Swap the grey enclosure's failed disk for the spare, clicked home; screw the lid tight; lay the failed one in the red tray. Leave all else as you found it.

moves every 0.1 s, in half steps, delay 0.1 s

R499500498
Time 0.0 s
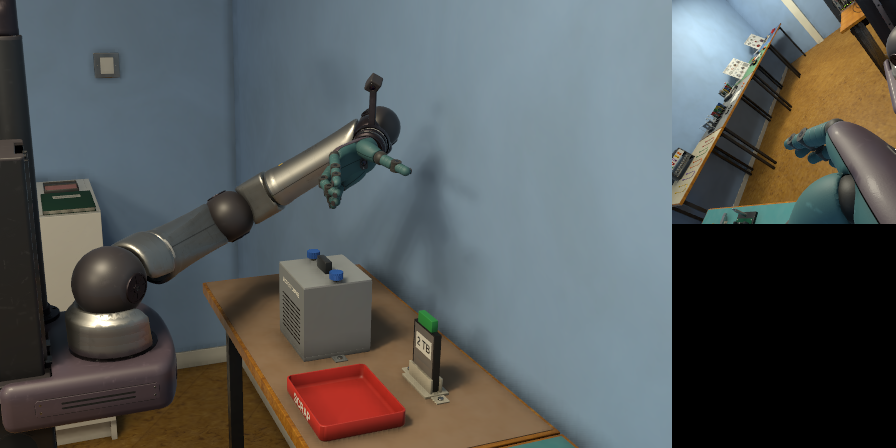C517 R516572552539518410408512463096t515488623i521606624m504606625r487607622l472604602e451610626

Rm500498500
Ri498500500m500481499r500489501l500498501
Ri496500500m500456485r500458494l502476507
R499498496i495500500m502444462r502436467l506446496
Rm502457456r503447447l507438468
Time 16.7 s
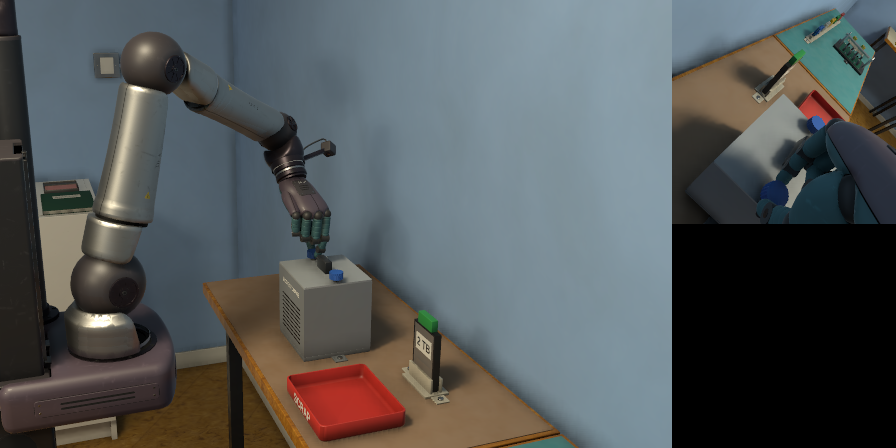C517 R493621608499600501571501430009t522530624i515563625m507544565r490541557l479540552e428530559

R499498498499350498500m500501498
R499498498500366498500t497512497r500501499l500501499
R499498498500388498500r499501499
R499498498500408498500
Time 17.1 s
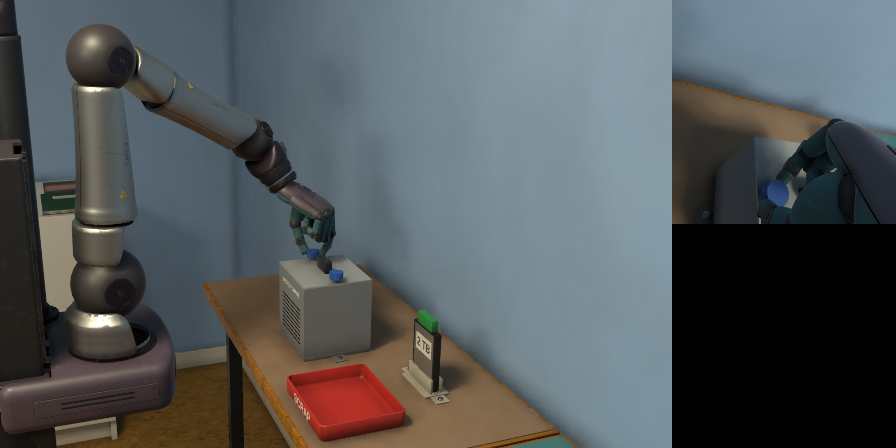C517 R493621608499600500600501493009t521530624i515564625m507545563r490542556l478541551e416528549

R499498498500420498500t497511497
R499498498502426499500t496510497r500501500
R499498498502432500500
R500498498502436500500
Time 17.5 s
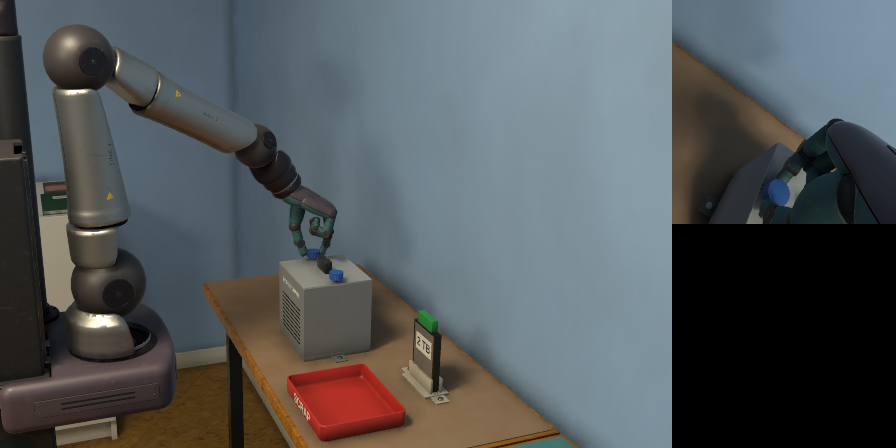C517 R493621609500600500590500543009t519531624i515565625m507545563r490543556l478542551e409528545

R500498498502438500500
R500498498502438500500
R500498498502432500500
R500498498502426500500t496509497
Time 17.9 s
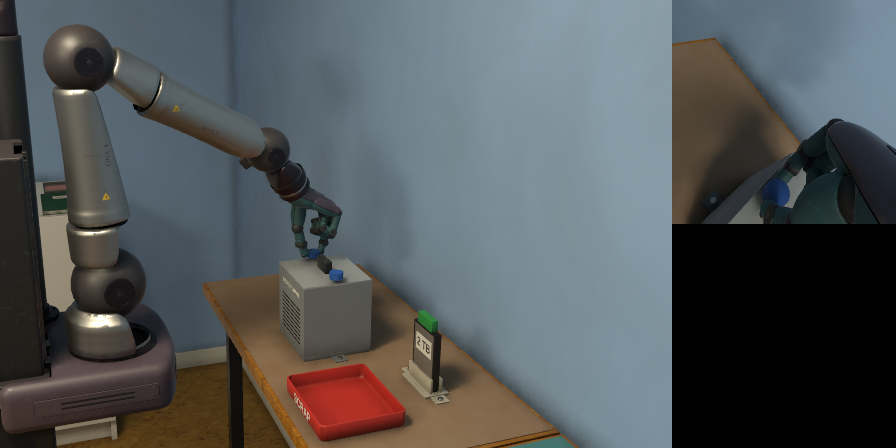C517 R493621608500600499573500568009t519531624i515565625m507545563r490543556l478542551e409528545

R500498498502420500500
R500498498502414500500
R500498498502396500500
R500498498501374502500
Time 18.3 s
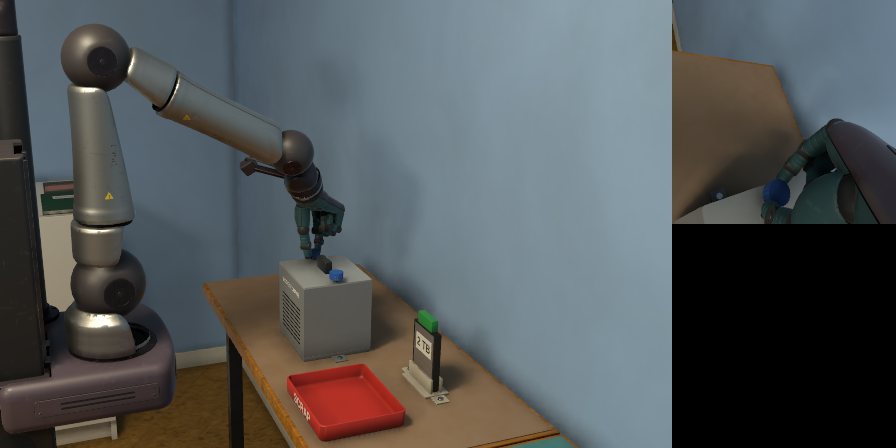C517 R493621608501600499536501593009t518531624i515565625m507545563r490543556l478542551e415528548

R500498498501356502500
R500498498501348502500
R500498498501346502500i502486496
R500498498501344504500
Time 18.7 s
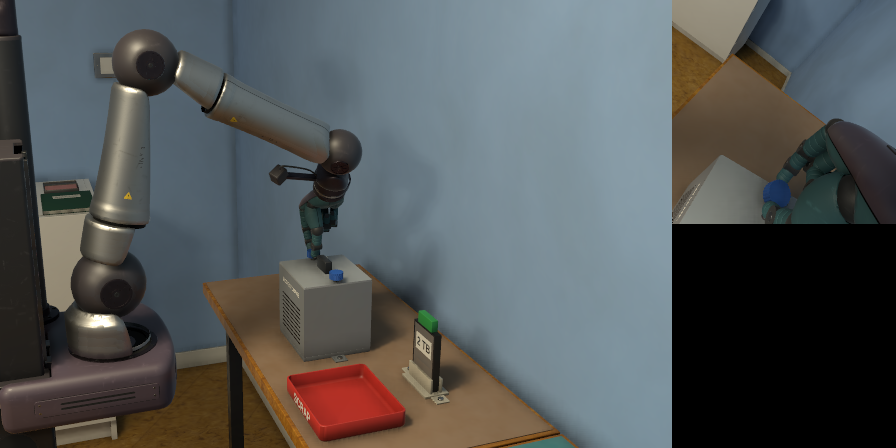C517 R493621608502600499449502586010t517530624i515565625m507545563r490543556l478542551e436531558

R500498498501344504500
R500498498499356504500t498508498i502489497e579542555
R499496498499432504500t499503499i501496499
R498494500499526504500t500499500i500501500
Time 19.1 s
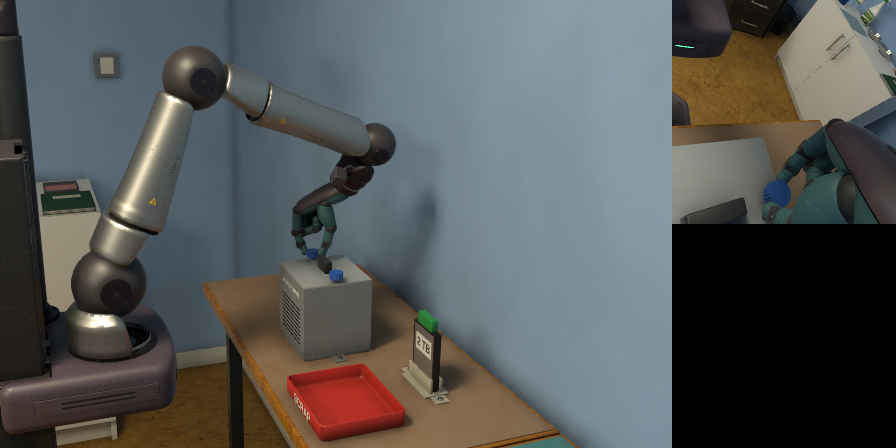C517 R493621608501600501405501530010t516530624i515565625m507545563r490543556l478542551e447536564

R499492498500604502500t501497500i500503500
R499490498500640502500t501496500i500504500
R499490498502652500500i500503500
R498492500502654500500t500498500m500500501r500499501l500500501
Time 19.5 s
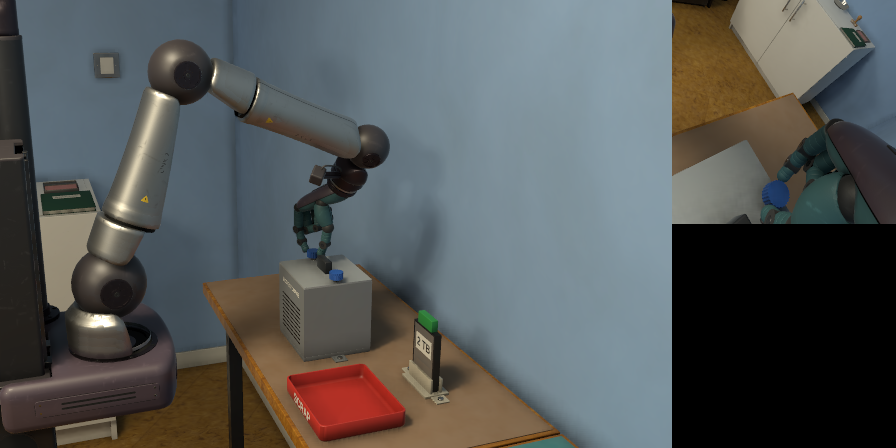C517 R493620608501600499440501580016t517526624i515569625m507545563r490543556l478542551e438532559

R498494500502654500500t499499500m500499505r500498503l500498504
R498496500502652500500t499499500m500499506r500499503l500499503
R499498498502634500500m500500506r500498506l501498505
R499498498502612499500t499499500m499500506r500500504l501500502
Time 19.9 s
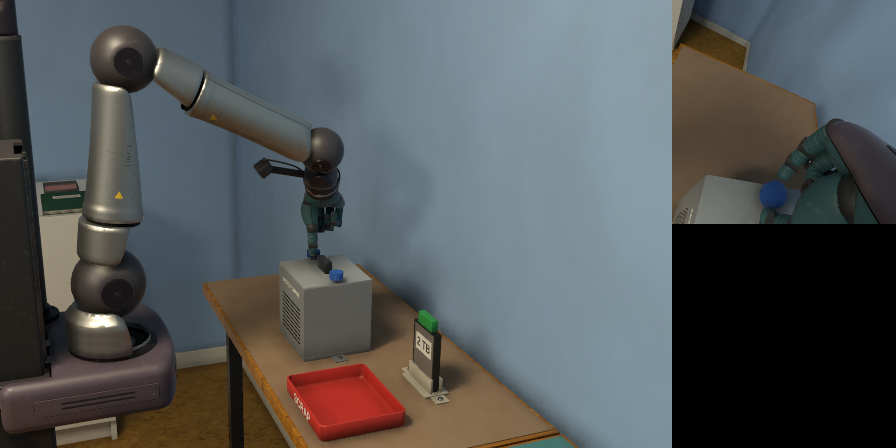C517 R493620608500600499511501599017t516525624i515570625m507544568r490542559l478540554e424528553

R499498498502594499500m499500502r500499503
R498498500500584498500m500500502r500500502l500500502
R498498500500576498500m500500502r500500502
R500498502500572498500r500500502
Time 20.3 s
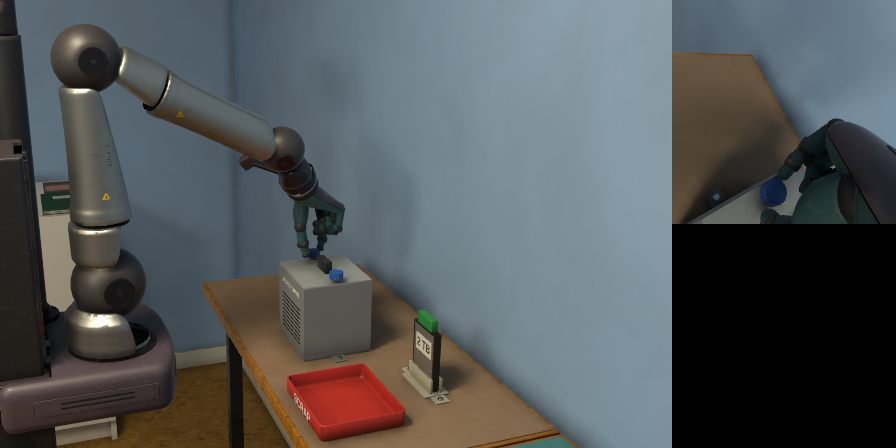C517 R493620608500600499561501579018t516524624i515570625m506544571r490541563l478540557e412528546

R500498502502568500500m500500502r500500502l500500502
R500498502502566500500m500500502
R500498500502568500500l501500501
R500498498500572498500m500500501r500500501
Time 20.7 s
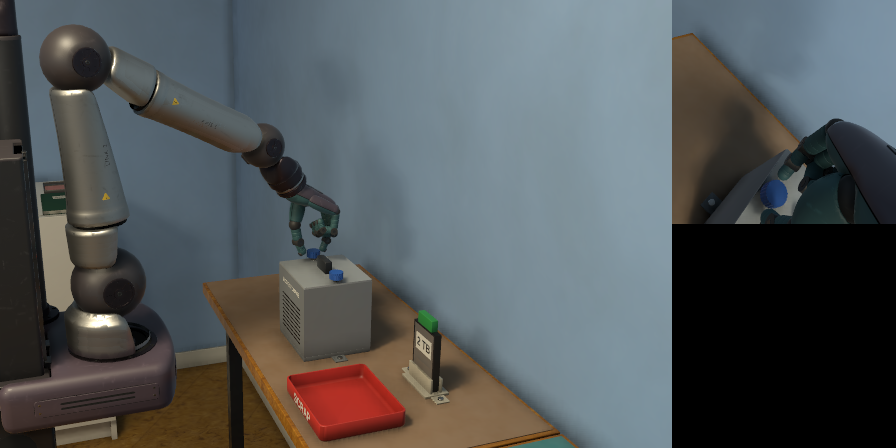C517 R493620609499600500586501550018t516524624i515570625m506544574r490541565l478540559e408528544

R502498499500576498500l501499501
R503496497500578498500
R502496499500590498500
R502498499500610500500
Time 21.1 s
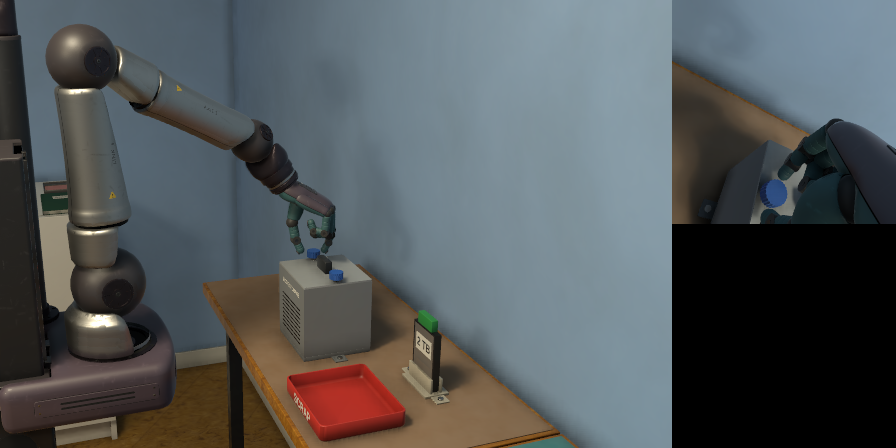C517 R493620608499600500600501504018t516524624i515570625m506544574r490541566l479539560e412528546

R502498499500632500500
R502500499500646500500
R500502498498652500500
R499504498498654500500
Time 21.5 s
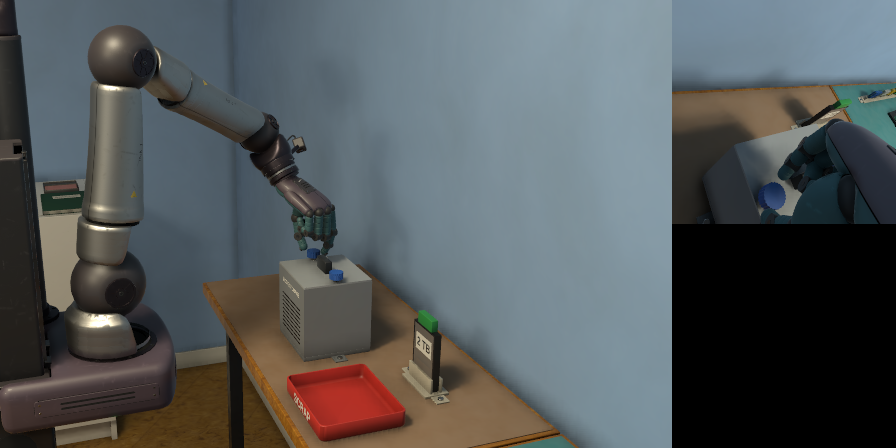C517 R494619609500600501575501433018t516524624i515570625m506544574r490541566l479539560e427529557

R497506497498654501500
R497508497498654501500
R497506497500634502500t500504500i500495500
R499504498500588502500
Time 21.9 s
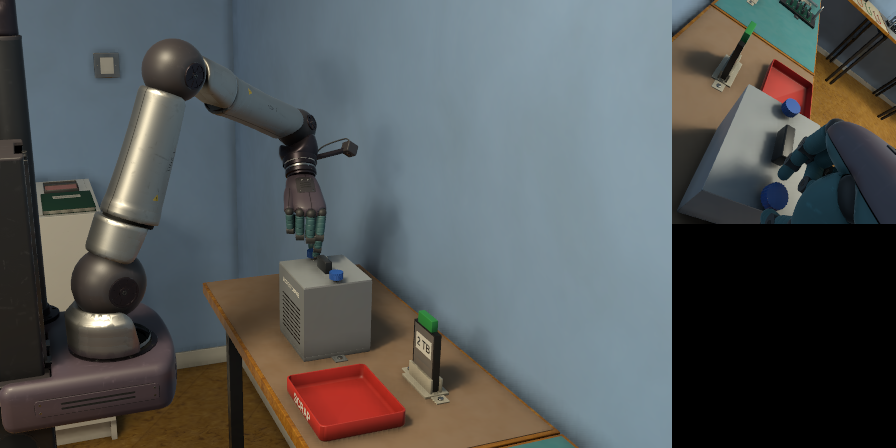C517 R493620609501600501509501400017t516524624i515570625m506544574r490541566l479539560e439534568

R499500498500544502500i500495500
R499500498500516502500t499503500i500496500
R499500498t500501500i500497499
Rt500506499i501493498m500500498r500500498l500501498
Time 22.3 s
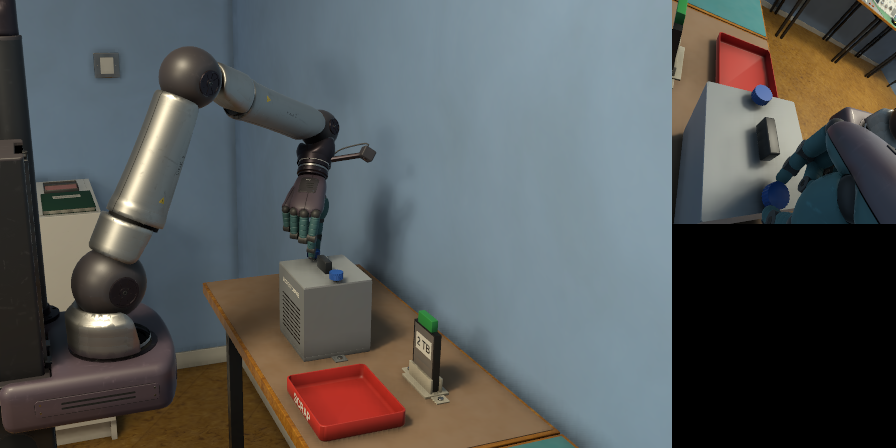C517 R493621609500600500480500402012t515527624i515565626m506544574r490541566l479539560e444537573

Rt501511497i502489496m500500497r500500497l501500497
Rt501512497i502488497
Rt501512497i501488497m500500497r500500497l501500497
Rm500500497r500500497
R499498498500478500500m500500497l500500497
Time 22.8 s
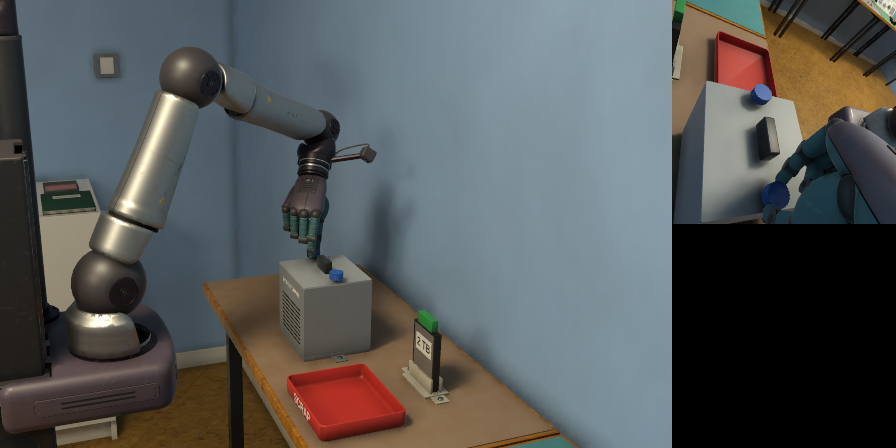C517 R493621609500600500480500402010t515529624i515563625m507544570r490540562l479539556e445537573

R499498498502432500500m500500497r500500497l500500498
R499498498502388499500
R499498498500360498500i502488496m500500497r500501497l500501498
R499498498499350498500
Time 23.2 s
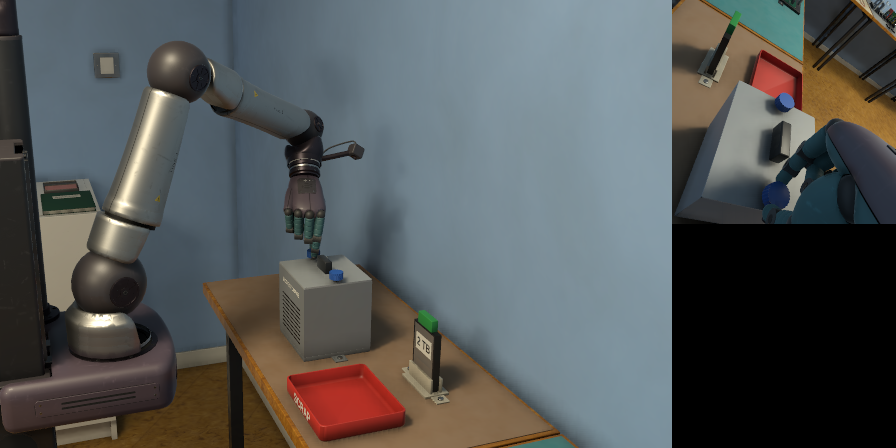C517 R493621609500600501529501404010t516529624i515563625m507544567r490540559l479540554e437533567

R498498500499346498500m500500497r500501498l500501498
R499498498500346498500
R497498497500348498500m500501498r499501498l500501499
R497498497500358498500
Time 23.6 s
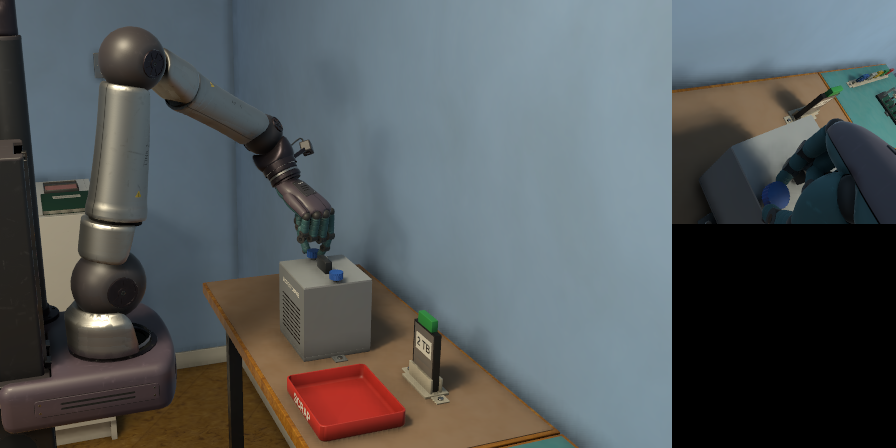C517 R494621609499600501587501450010t516529624i515563625m507544564r490541557l479540552e426529557

R497498497499380498500
R497498497500402498500
R499498498500418498500
R499498496502426499500
